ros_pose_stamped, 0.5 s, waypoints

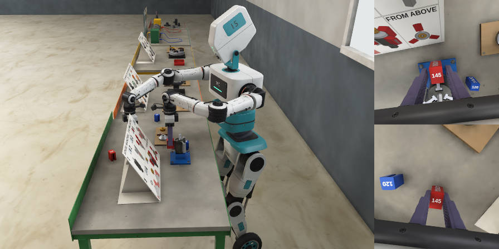R 630 -148 38, 0 0 -100, -10 100 0, 28. L 473 97 111, 0 0 -100, -34 -94 0, 43. Base. Camera 1010 1657 989, -34 -84 -43, -93 38 0
right_pose: {position: {x: 0.6303, y: -0.1477, z: 0.0381}, orientation: {x: -0.048, y: 0.999, z: 0.000, w: 0.001}}
right_gripper: {position: 0.0277}
left_pose: {position: {x: 0.4727, y: 0.0972, z: 0.1106}, orientation: {x: -0.985, y: 0.174, z: 0.000, w: 0.001}}
left_gripper: {position: 0.0427}
base: {forward: 0.0000, left: 0.0000, turn_left: 0.000}

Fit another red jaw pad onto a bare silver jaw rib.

right_pose: {position: {x: 0.5942, y: -0.1137, z: 0.0983}, orientation: {x: -0.082, y: 0.997, z: 0.001, w: 0.001}}
right_gripper: {position: 0.0000}
left_pose: {position: {x: 0.4701, y: 0.1427, z: 0.1663}, orientation: {x: -0.985, y: 0.174, z: 0.000, w: 0.002}}
